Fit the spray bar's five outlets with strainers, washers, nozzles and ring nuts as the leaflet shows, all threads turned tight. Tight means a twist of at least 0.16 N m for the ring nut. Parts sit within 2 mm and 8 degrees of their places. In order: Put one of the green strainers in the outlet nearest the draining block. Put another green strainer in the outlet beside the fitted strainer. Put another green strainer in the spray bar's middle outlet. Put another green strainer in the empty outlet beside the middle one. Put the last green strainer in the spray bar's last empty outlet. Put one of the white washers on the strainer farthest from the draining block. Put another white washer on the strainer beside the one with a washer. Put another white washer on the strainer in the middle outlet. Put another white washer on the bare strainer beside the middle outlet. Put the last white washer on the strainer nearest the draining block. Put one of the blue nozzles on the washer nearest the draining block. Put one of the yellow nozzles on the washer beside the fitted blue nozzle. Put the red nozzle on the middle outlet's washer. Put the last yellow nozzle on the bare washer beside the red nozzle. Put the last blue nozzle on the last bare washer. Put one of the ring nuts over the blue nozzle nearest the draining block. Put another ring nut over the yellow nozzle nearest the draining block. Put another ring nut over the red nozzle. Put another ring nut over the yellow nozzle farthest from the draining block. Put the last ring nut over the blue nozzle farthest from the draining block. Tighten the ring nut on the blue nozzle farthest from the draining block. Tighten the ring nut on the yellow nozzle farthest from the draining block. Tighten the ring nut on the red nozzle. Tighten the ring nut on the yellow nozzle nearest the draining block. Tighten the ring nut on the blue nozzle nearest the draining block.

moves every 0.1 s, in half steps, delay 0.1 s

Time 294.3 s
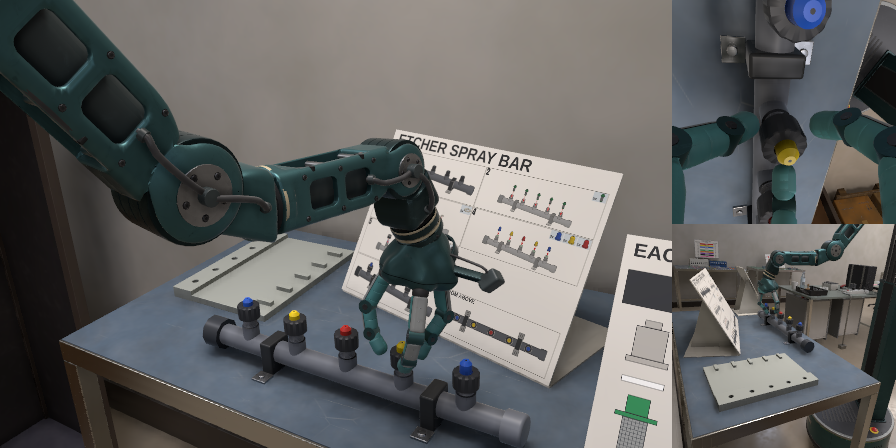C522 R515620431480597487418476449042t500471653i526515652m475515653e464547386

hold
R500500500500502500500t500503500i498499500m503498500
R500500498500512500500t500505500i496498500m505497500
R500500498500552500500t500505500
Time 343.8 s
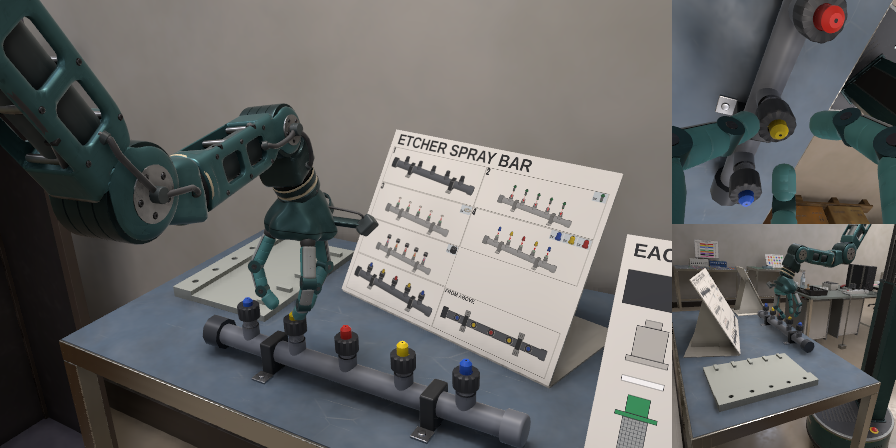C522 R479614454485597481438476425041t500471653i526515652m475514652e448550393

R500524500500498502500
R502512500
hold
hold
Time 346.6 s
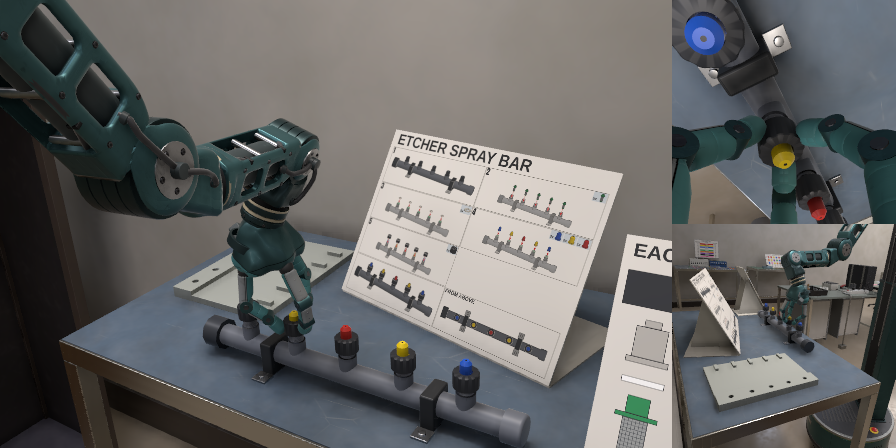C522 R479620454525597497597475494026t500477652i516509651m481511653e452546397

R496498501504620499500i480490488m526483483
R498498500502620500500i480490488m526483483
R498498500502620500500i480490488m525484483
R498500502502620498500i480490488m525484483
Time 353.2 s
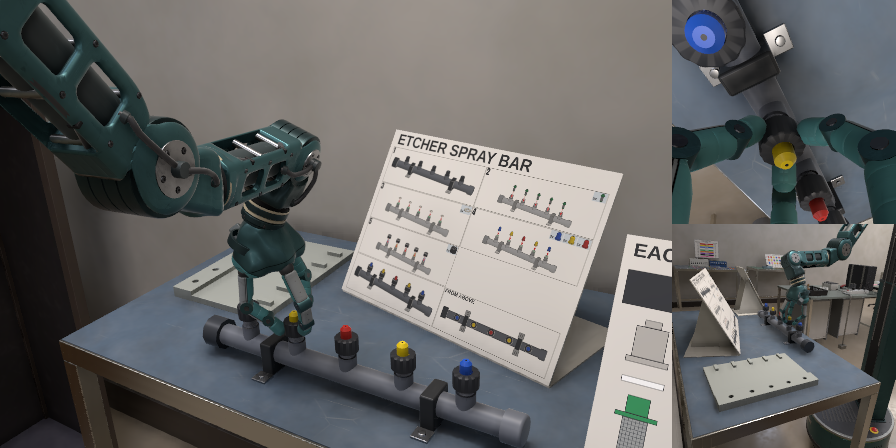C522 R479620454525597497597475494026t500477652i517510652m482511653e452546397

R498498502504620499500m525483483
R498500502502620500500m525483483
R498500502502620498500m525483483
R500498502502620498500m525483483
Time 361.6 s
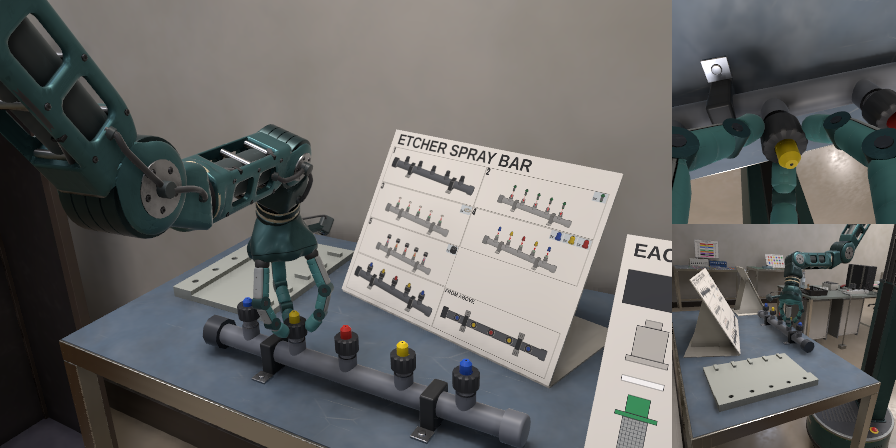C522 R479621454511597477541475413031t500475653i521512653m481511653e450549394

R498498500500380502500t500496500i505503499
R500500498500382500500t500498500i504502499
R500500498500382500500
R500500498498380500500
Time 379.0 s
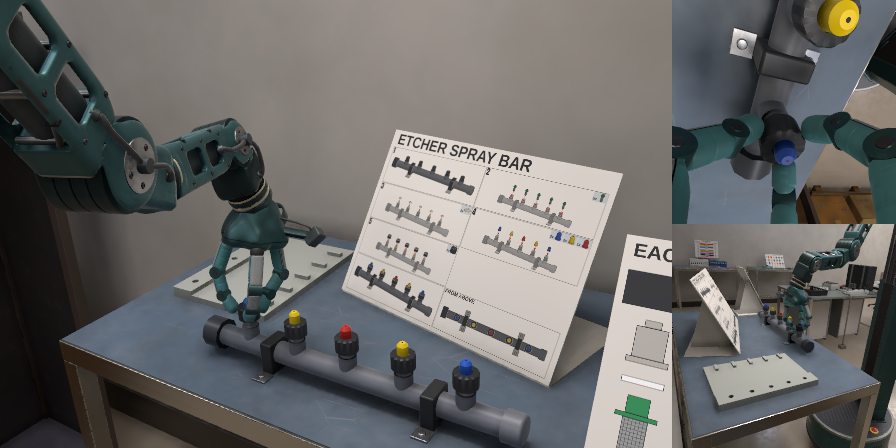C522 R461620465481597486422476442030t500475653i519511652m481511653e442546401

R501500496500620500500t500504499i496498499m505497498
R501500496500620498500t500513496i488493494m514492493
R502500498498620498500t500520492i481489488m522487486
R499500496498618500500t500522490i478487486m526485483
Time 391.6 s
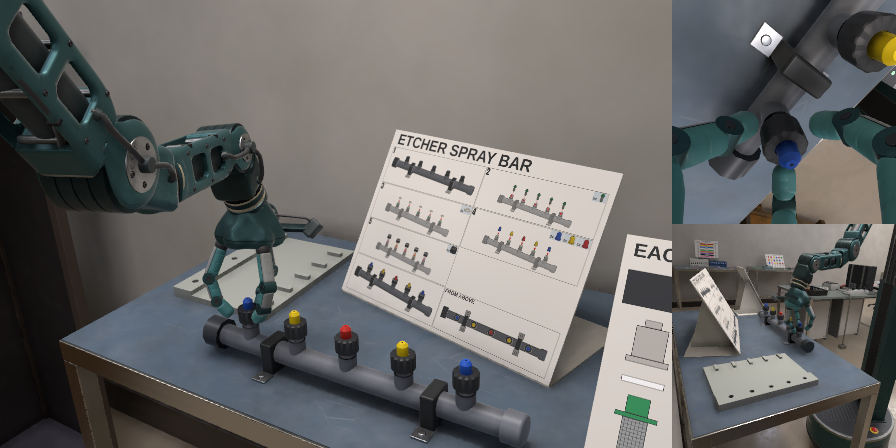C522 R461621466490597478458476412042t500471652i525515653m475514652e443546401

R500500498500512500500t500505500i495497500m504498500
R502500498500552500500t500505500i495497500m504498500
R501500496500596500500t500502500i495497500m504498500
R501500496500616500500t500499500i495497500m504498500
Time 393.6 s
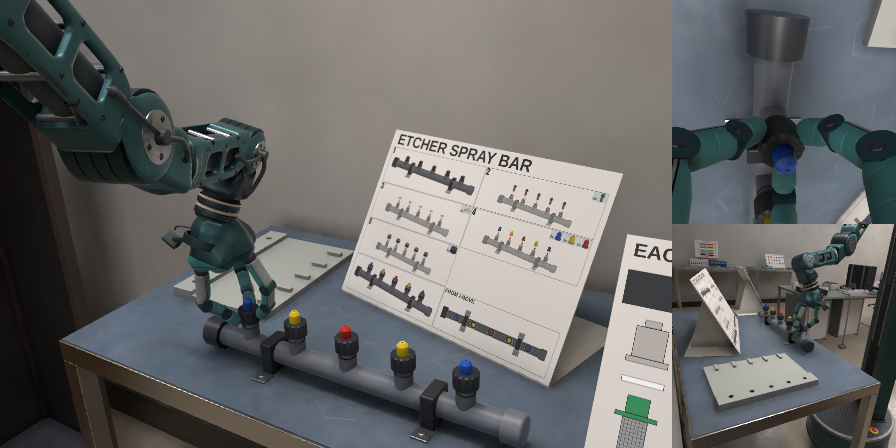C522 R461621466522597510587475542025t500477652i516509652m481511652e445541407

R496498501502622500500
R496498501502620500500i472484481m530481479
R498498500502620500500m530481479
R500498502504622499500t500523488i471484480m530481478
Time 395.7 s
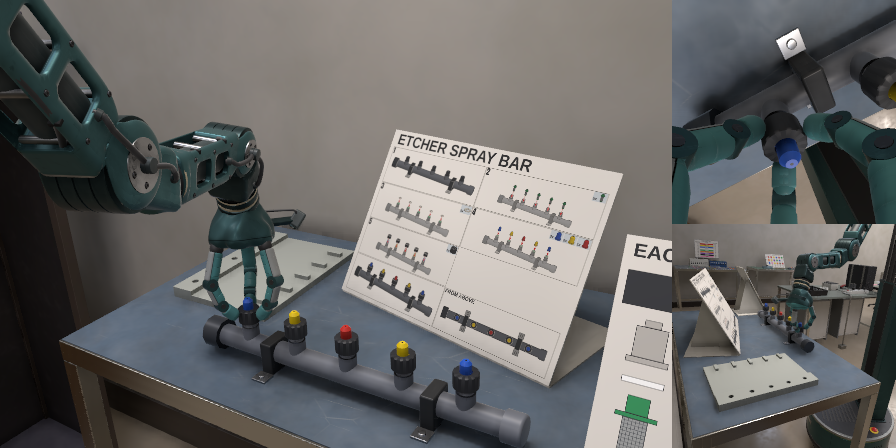C522 R461620466500597476500476403031t500476652i522512654m481511652e443546401

R497442488t500490501i508505499m490506501
R492434471500498500500t500495501
R486436454498496500500
R485448450498496500500
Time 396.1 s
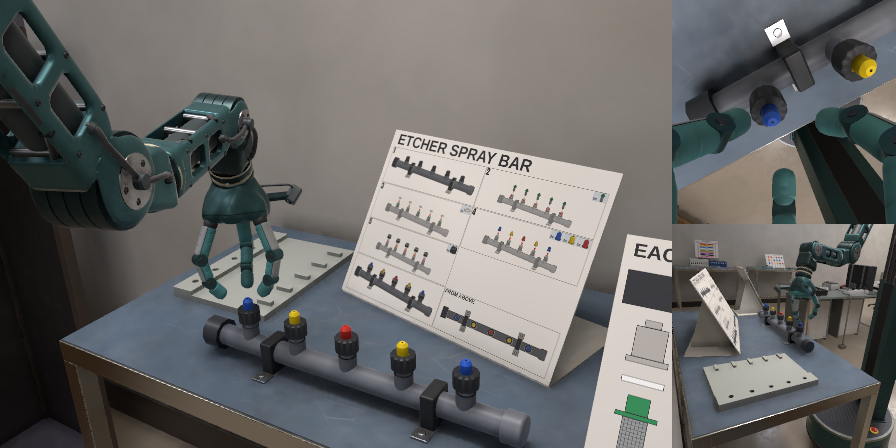C522 R460609463501597476500476403053t500465652i530517653m470517652e442549396

R487466458498496502500
R492492473
R498508490498498500500
R500510498
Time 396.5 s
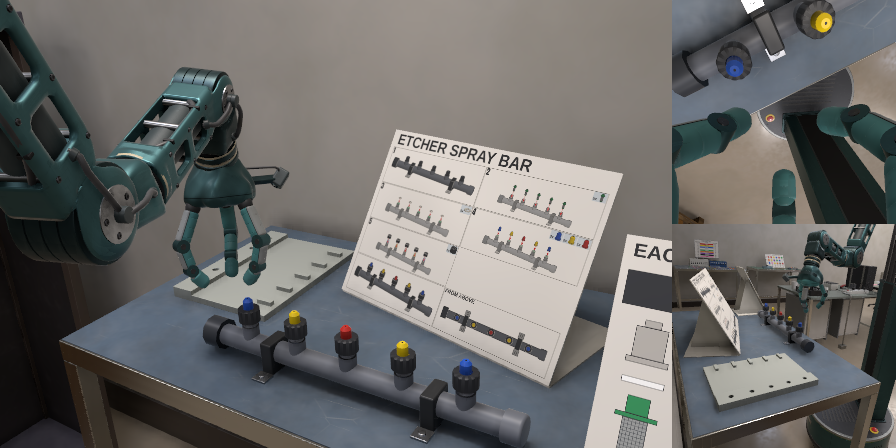C522 R458601454501597477503477403054t500465653i531518653m470517652e440553389

hold
hold
hold
hold
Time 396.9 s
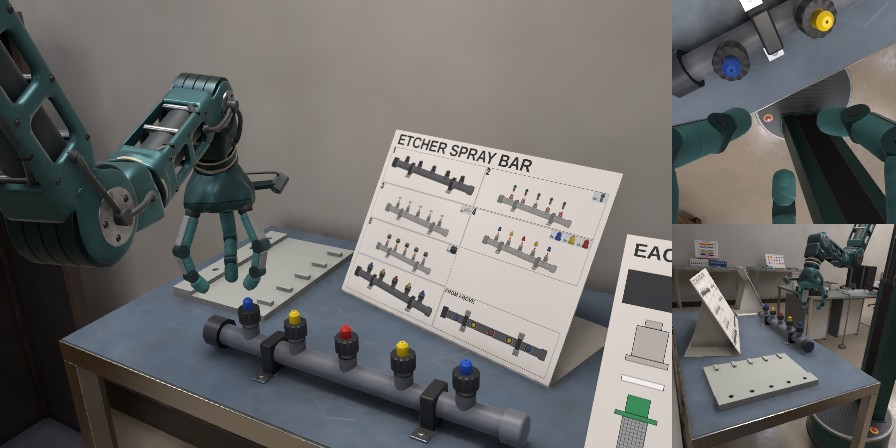C522 R458602454501597476503476403054t500465653i531518653m470517652e439553388

hold
hold
hold
hold
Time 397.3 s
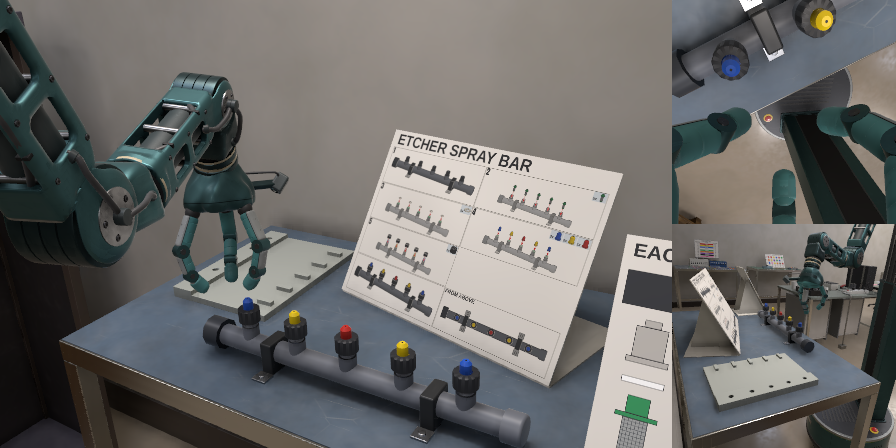C522 R458602454501597476503476403054t500465653i531518653m470517653e440553388

hold
hold
hold
hold
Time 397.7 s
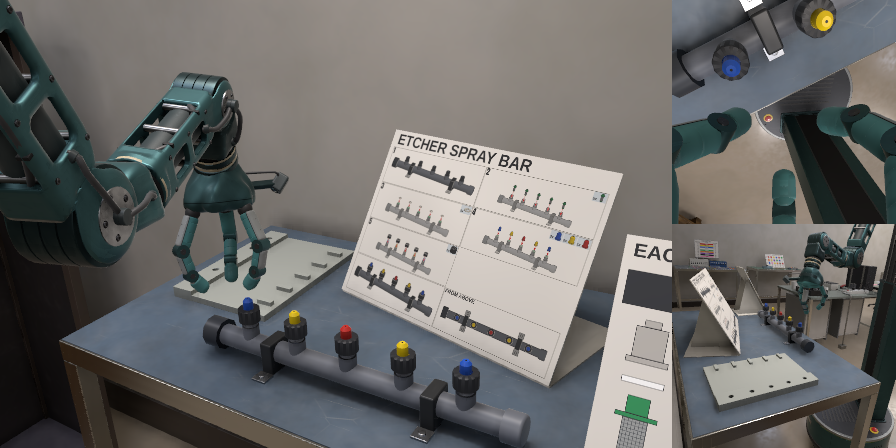C522 R458602454501597476503476403054t500465653i531518653m470517652e440553388

done
